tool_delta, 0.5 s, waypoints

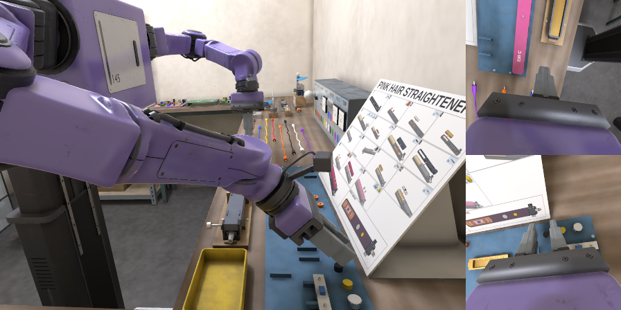R 151 302 405, 71 70 -8, -11 0 -99, 28. L 32 226 856, -3 94 -34, -99 0 11, 0. Base. Camera 348, -2 32 95, 100 7 0

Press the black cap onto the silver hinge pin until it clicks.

R484502514500499500500 L500500500500500500501 B500500500
